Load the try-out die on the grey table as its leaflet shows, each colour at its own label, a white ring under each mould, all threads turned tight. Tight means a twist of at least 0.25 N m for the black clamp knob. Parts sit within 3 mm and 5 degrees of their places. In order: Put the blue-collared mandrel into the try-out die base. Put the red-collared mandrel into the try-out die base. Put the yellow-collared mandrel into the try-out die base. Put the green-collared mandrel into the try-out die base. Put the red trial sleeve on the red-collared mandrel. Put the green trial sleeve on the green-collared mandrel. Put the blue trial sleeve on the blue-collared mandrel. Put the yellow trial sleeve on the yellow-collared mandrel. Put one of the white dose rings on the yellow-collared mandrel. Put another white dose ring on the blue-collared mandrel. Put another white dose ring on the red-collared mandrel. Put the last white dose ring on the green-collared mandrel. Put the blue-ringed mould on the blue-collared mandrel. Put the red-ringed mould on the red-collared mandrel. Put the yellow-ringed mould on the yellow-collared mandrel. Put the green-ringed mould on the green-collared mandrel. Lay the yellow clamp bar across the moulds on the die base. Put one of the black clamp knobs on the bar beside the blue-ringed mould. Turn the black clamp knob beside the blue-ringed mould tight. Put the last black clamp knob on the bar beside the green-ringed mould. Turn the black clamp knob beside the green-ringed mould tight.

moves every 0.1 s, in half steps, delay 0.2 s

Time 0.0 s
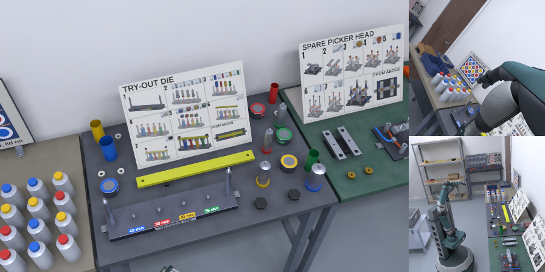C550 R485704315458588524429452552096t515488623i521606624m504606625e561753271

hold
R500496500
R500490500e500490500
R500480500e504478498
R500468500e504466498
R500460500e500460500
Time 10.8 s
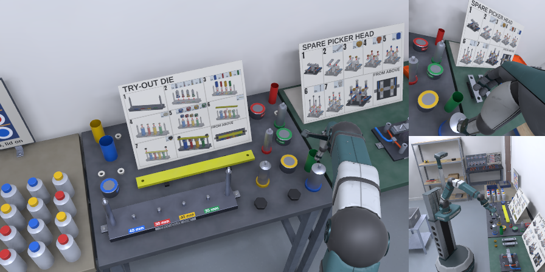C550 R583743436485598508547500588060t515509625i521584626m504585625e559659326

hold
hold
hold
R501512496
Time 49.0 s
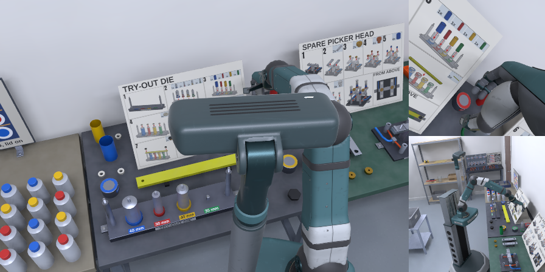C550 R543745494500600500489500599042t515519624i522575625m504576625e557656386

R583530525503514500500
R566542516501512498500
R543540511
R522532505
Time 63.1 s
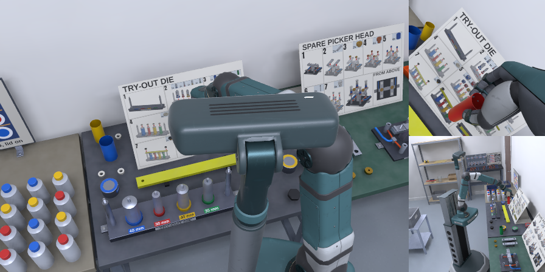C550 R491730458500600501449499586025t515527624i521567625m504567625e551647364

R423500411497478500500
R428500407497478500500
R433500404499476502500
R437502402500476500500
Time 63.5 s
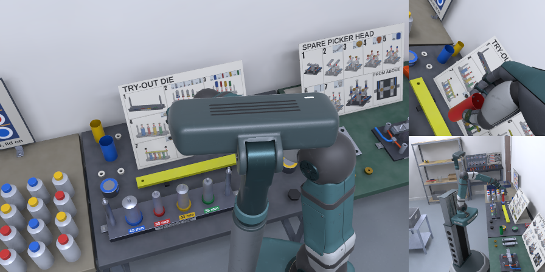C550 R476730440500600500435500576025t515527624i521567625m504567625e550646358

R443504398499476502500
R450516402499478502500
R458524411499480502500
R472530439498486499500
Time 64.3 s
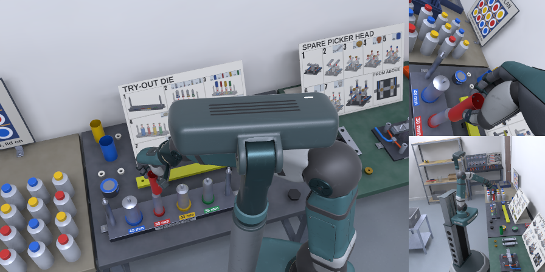C550 R460737409501600500417500556025t515527624i521567625m504567625e551645351

hold
R498502499499502502500
R498506499499504504500
R500510500499504504500
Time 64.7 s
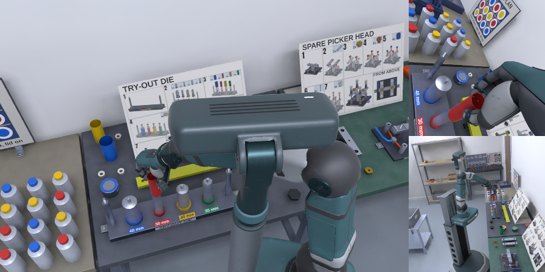C550 R459738408500600500417500556025t515527624i521567625m504567625e551645351

R500516500498504503500
R500522500
R500528500
R500540500
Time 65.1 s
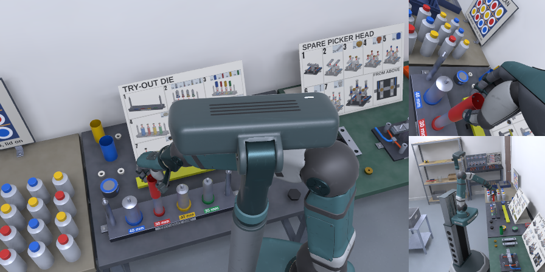C550 R459741408498600499419499558025t515527624i521567625m504567625e550645352

R500552500
R500560500
R500560500
R502556501
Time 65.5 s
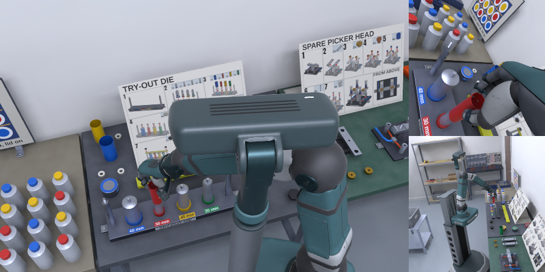C550 R459750408498600499419499558025t515527624i521567625m504567625e546646354

R502546501
R501534498
R501522498
R500510500
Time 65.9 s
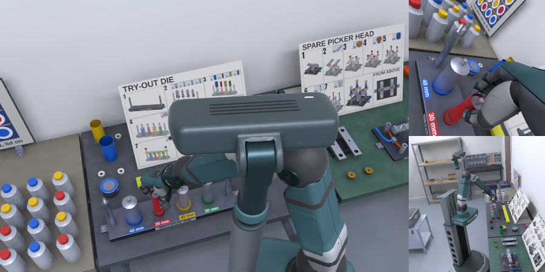C550 R459762408498600499419499558025t515527624i521567625m504567625e539649359

hold
hold
Rt500507499i500495499m500498500
Rt500502500i500498500m500499500
Rt500499500i500501500m500501500
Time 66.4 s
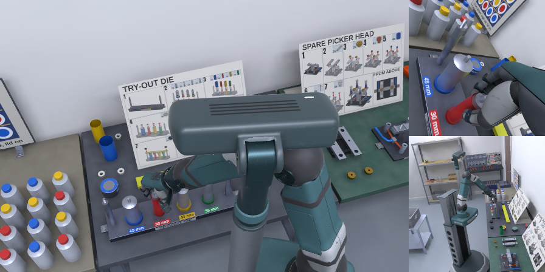C550 R459764408498600499419499558025t515527624i521567625m504567625e538649360

Rt500497500i500503500m500503500
Rt500496500i500505500m500505500
hold
Rm500502500
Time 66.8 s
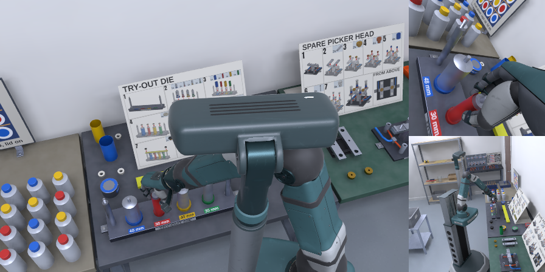C550 R459764408498600499419499558029t515525624i521569626m503569625e538649360

Rt500498500
R500498500
R500484500m501500500
R502466501
R510444510500504500500
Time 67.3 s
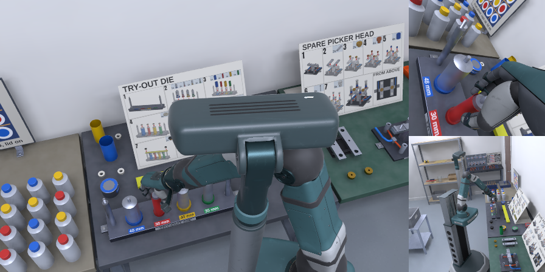C550 R459763408498600499419499558036t515522624i522572626m503572625e538649360

R520434523500508500500t501496500i500504500m500504500
R539452544500514500500
R558480566500520500500
R570500576501522498500t500498500
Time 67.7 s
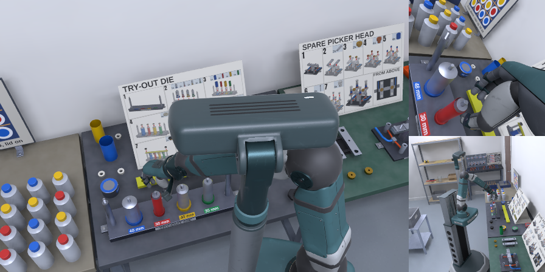C550 R462751411497600499421498562040t515520624i522574626m504574625e544647356

R577508576501524498500m500501500
R584510571501524498500
R586510568501524498500
R592510565501524498500
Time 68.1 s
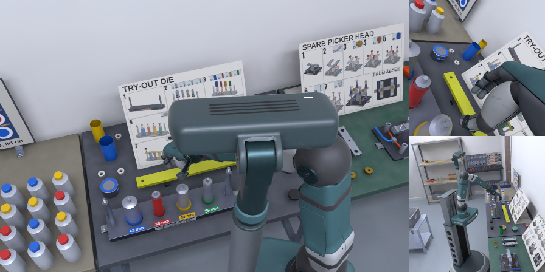C550 R476751427497600499433499574044t515517624i522576626m504576625e549646357

R594510562501524498500
R596510556501524498500
R599512553501524498500
R601512547501524498500
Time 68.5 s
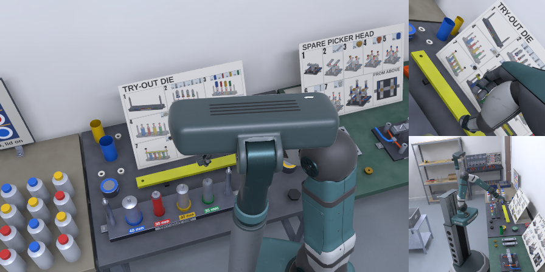C550 R495753440498600500448499585044t515517624i522576626m504577625e552646359

R605512542500526497500
R607510536501526498500
R608510532501526498500
R609510527500524497500
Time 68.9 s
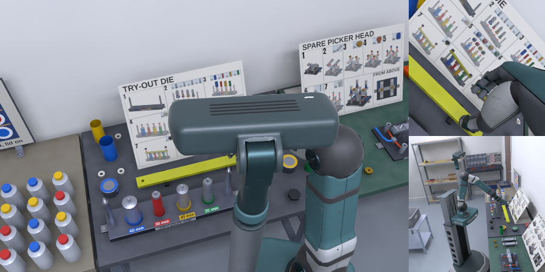C550 R515756450498600500465499594044t515517624i522576626m504577625e555646361

R611512521500524497500
R613512515501526498500
R612510510501526498500
R613510505500526497500
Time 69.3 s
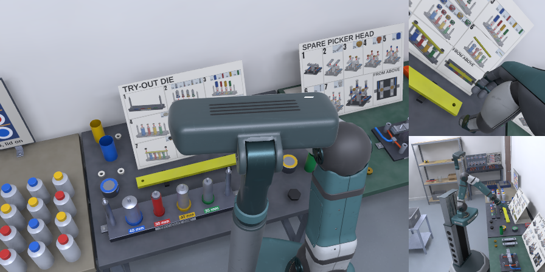C550 R534758455499600500481500598044t515517624i522576626m504577625e558646363

R612512500500526497500
R613512492500526497500
R611512488500526497500
R605512483500524497500
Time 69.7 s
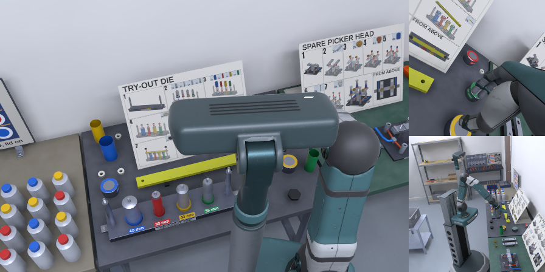C550 R560760456499600500503500600044t515517624i522576626m504577625e562646363

R595512480500522497500
R573510481500516497500
R551508487498512499500
R529504492
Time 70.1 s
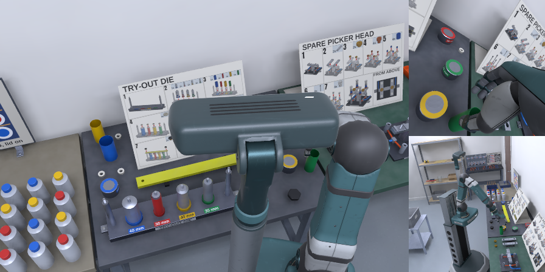C550 R580762453500600500520500598044t515517624i522576626m504577625e566647364

R512502497501502498500
hold
hold
hold
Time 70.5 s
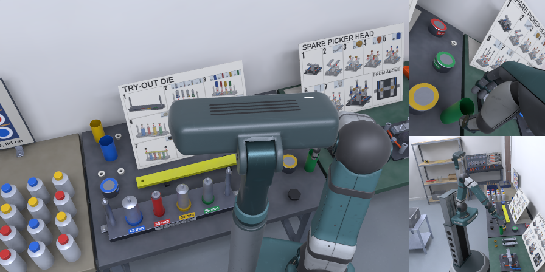C550 R585763452500600500523500597044t515517624i522576626m504577625e567647364

hold
R500516500
R500532500t500501500i500499500
R502538501t500505500i499496500m500499500
R500534500t500502500i500498500m500497500
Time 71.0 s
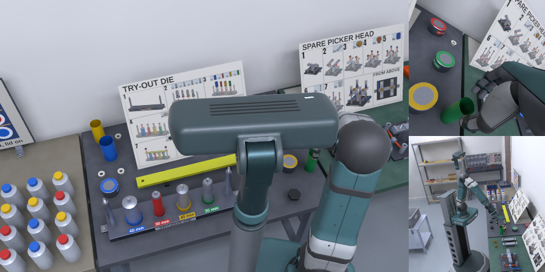C550 R585765452500600500523500597045t515517624i522576626m504577625e568647365

R500520500t500504500i500497500m500498500
R500506500t500499500i500501500
Rt500499500i500501500
Rt500504500i500494500m500494500
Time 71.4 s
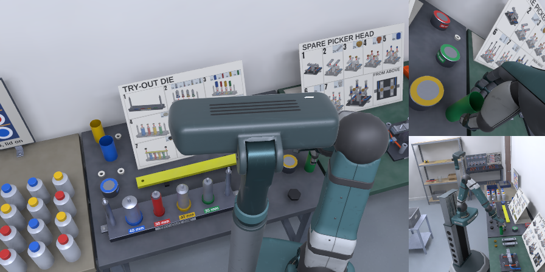C550 R585771452500600500523500597039t515520624i521574626m504575625e569649371

Rt500510500i500494500m500489500
Rt500505500i500493500m500495500
Rt500499500i500498500m500498500
Rt500504499i500495499
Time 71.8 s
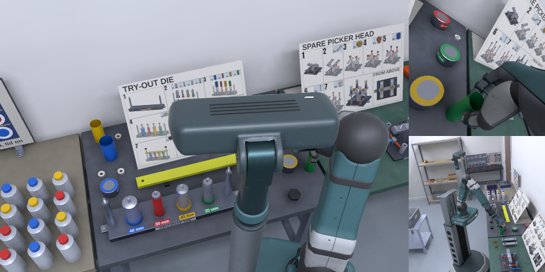C550 R585771452500600500523500597032t515523625i521570626m504569625e569649371

Rt500510498i499493498m500498499
R500498500t501513497i499492498m500497499
R498484499t501509498i500495498m500499499
R494464501500498500500
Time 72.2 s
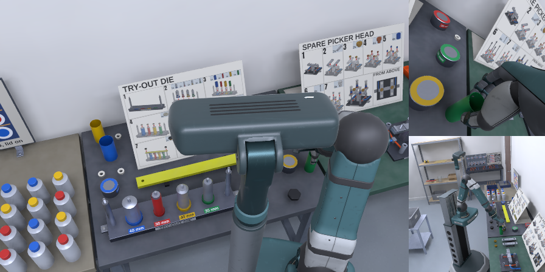C550 R585771452500600500523500597030t515523625i521568626m504568625e569649371

R480440502500494500500i500494499
R462426503500490500500m500498500
R439426503500484500500
R419436502499480502500i499493498m500497499
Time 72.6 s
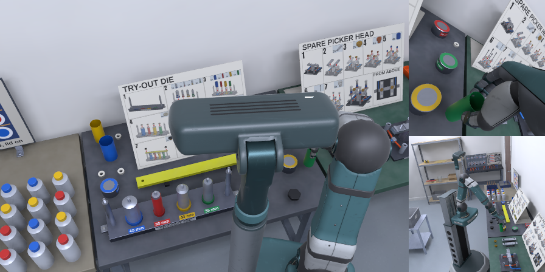C550 R582762452500600501520499598030t515524624i522569626m504569625e567647364

R406448500499476502500t501509498i499492498
R398456493499474502500t501511498i499491498m500497499
R395460488499474502500i500492498
R393460484499474502500
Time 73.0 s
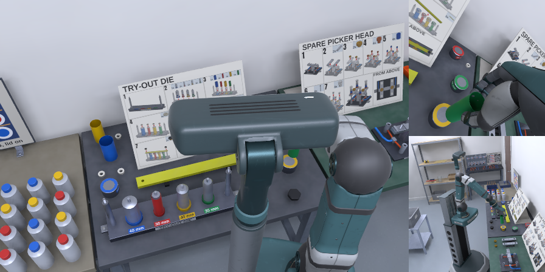C550 R567750452501600500507500600030t515523624i521569626m504568625e563645352

R394460480500472503500
R396462474502472501500
R396462467499472502500
R397460462499474502500
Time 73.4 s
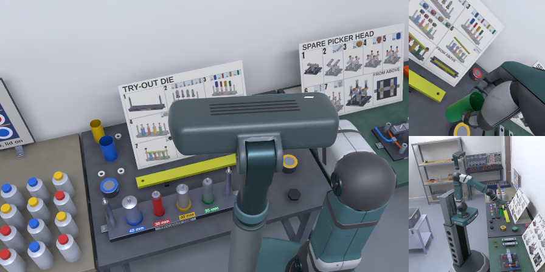C550 R543739447501600501484500599030t515524624i522569626m504568625e563644344

R398460458499472502500
R400460452499472502500
R404460444499472502500
R408462440499472502500
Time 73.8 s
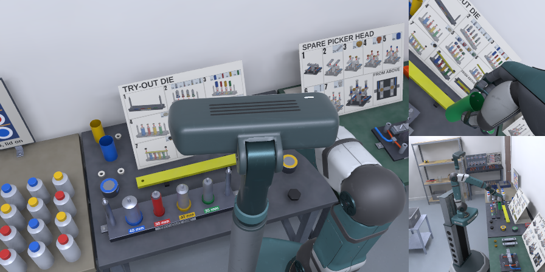C550 R526732440501600500467500594030t515524624i522569626m504568625e565644337

R410474434499472502500
R415496433499472502500
R435536446499478502500
R456568462499486502500
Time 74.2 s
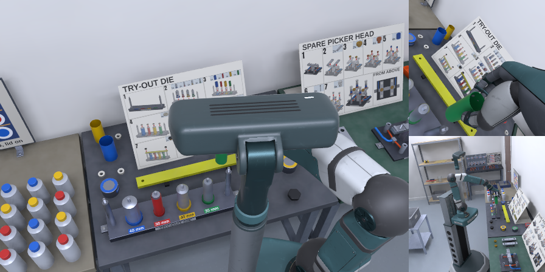C550 R505724426501600500445500584030t515524624i522569626m504568625e569645333

R473566479
R487548490
R497524495t501509498i499493498
Rt501507499i499494499
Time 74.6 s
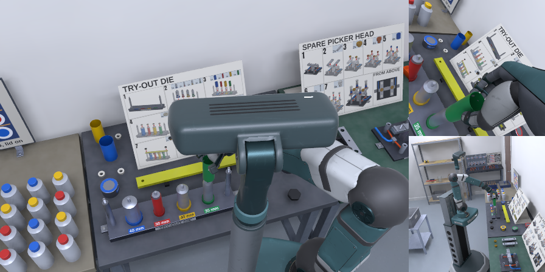C550 R498736420500600500438500578030t515524624i522569626m504568625e568645336

hold
R498500499m501498500
hold
R499510502
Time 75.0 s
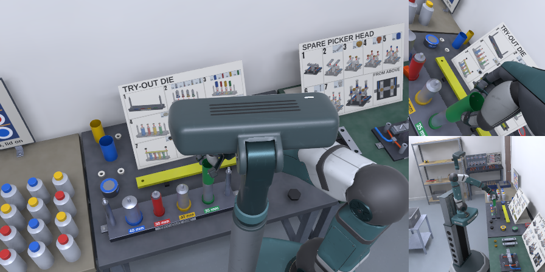C550 R498738419500600500438500578030t515523624i521569626m504568625e567644337

R500518503
R500524503
R502530501
R500540500
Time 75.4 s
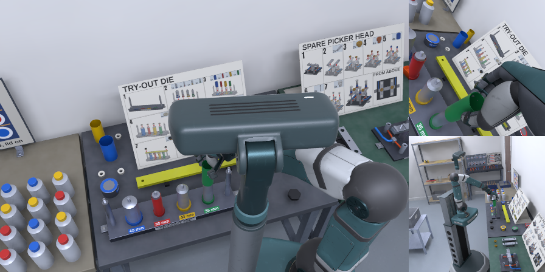C550 R498740419500600500438500578030t515523624i521569626m505568626e566644339

R500550500
R500558500
R500562500
R500556500
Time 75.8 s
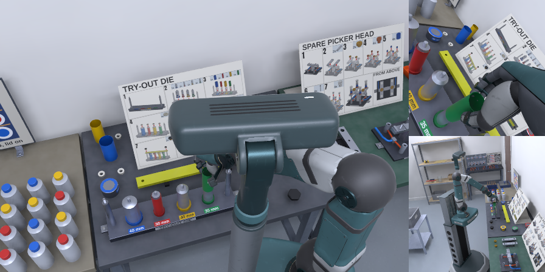C550 R498748420500600500438500578030t515523624i521569626m505568626e563644343

R500548500t501509499m500498499
R501534498
R500520500
R500510500
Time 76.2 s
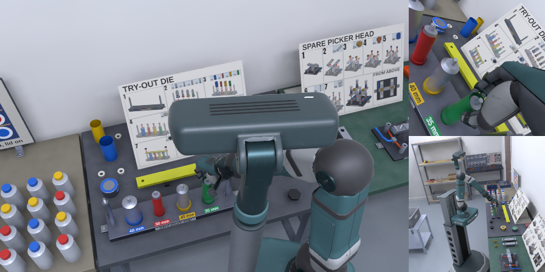C550 R497762420500600500438500578030t516523625i521569626m504568625e556645351

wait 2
Rt500507498i500495499
Rt500502500i500498500m500499500
Rt500499500i500501500m500501500
Rt500497500i500503500m500503500
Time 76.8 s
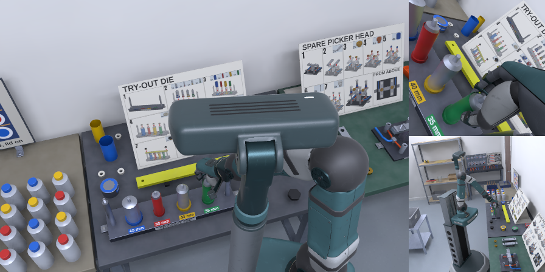C550 R497764420500600500438500578030t516523625i521569626m504568625e555645354

Rt500495500i500505500m500506500
Rt500495500i500506500m500507500
Rt500498500i500504500m500504500
hold
R500498500i500500499
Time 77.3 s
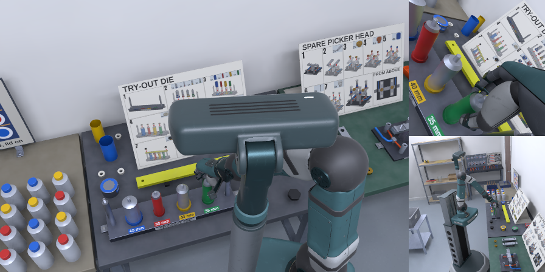C550 R497764420500600500438500578041t515518625i521574626m504574625e554645354

R500486500
R500470500i500499500
R501448498
R500428500
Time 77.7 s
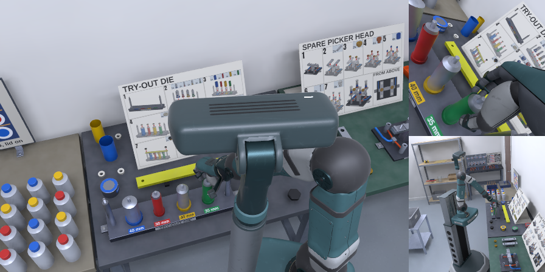C550 R497762420500600500438500578042t515518625i521576625m504575625e555645353

R500420500
R500424500
R500442500
R500462500
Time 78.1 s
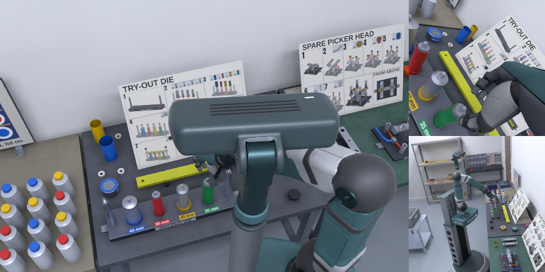C550 R497746420500600500438500578042t515518625i521575626m504575625e563644343

R500482500
hold
R500500500
hold
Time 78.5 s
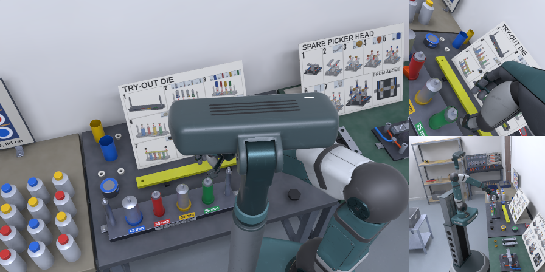C550 R498739419500600500438500578042t515518625i521575626m504575625e566644338

hold
B500500495
B500500487
B500500477
R502500501 B500500468
B500500459
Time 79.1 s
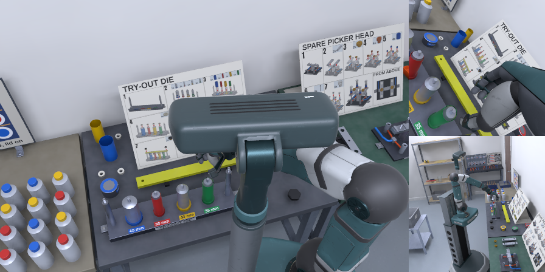C550 R499739420500600500439500579042t515518625i521575626m504575625e567644338

B500500452
B500500444
B500500438
R502500501 B500500432
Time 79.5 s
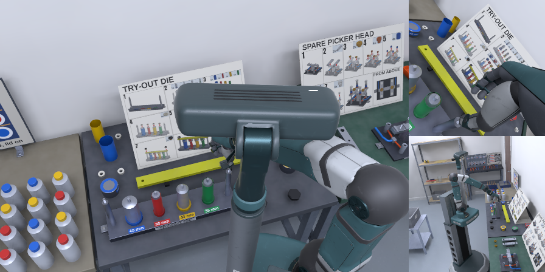C550 R511739427500600500449500586042t515518625i521575626m504575625e568644337

B500500429
B500500425
B500500422
B500500420
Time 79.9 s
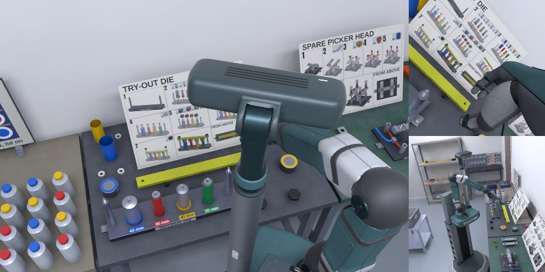C550 R532739435500600500468500595042t515518625i521575626m504575625e569644336

B500500420
B500500420
B500500423
B500500425
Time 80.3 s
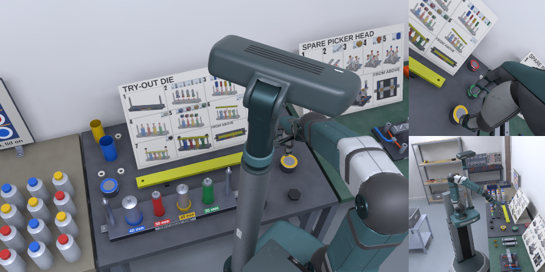C550 R555739438500600500489500599042t515518625i521575626m504575625e570644333

B500500429
B500500435
B500500441
B500500448
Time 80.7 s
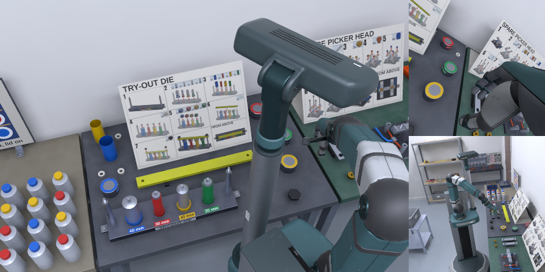C550 R584739436500600500515500599042t515518625i521575626m504575625e571644330

B500500455
B500500463
B500500471
R498500499 B500500480
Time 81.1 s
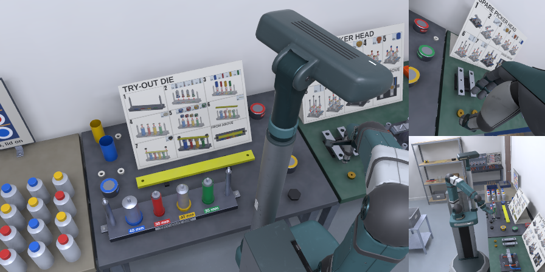C550 R601739430500600500531500595042t515518625i521575626m504575625e571644328

B500500490
R499500502
hold
hold
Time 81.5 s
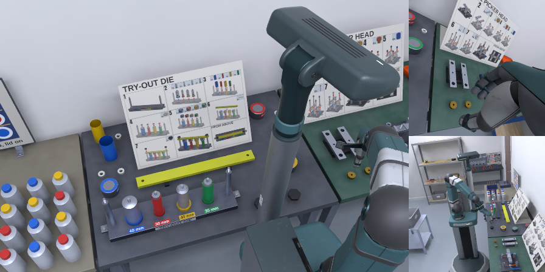C550 R607739427500600500537500593042t515518625i521575626m504575625e571644327

hold
hold
B496500500
B489500500
B481500500
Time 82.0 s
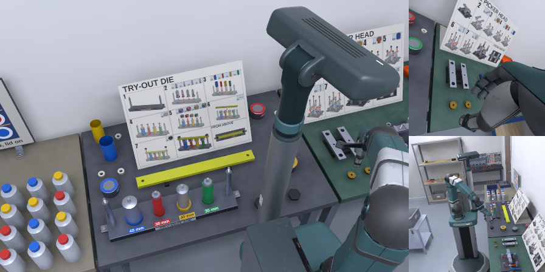C550 R607739427500600500537500593042t515518625i521575626m504575625e571644327

B473500500
B466500501
B460500501
B453500501
